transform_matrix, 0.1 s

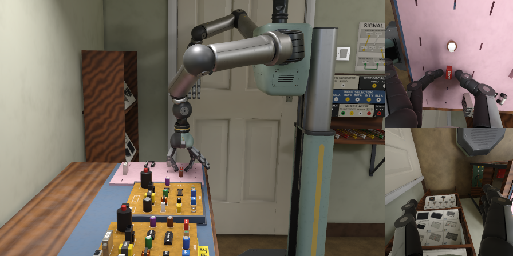R 390 -396 1023, 0 0 -100, 0 100 0, 126, tips 0 -75 145, 23 74 147, 0 74 147, -23 74 147. L 441 132 787, 0 0 -100, 100 0 0, 22, tips 0 21 145, 23 -103 129, 0 -19 146, -23 -103 129. Base. Camera 410 1599 1237, -1 -98 -19, -100 0 1
right matrix: -1.000 0.000 -0.002 0.390 0.000 1.000 0.002 -0.396 0.002 0.002 -1.000 1.023; gripper: 0.126; thumb: 0.000 -0.075 0.145; index: 0.023 0.074 0.147; middle: 0.000 0.074 0.147; ring: -0.023 0.074 0.147
left matrix: -0.003 1.000 0.003 0.441 1.000 0.003 -0.004 0.132 -0.004 0.003 -1.000 0.787; gripper: 0.022; thumb: 0.000 0.021 0.145; index: 0.023 -0.103 0.129; middle: 0.000 -0.019 0.146; ring: -0.023 -0.103 0.129
base: 0.000 0.000 0.000

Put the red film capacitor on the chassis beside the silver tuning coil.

left gripper: 0.015; thumb: 0.000 0.017 0.145; index: 0.023 -0.102 0.129; middle: 0.000 -0.015 0.146
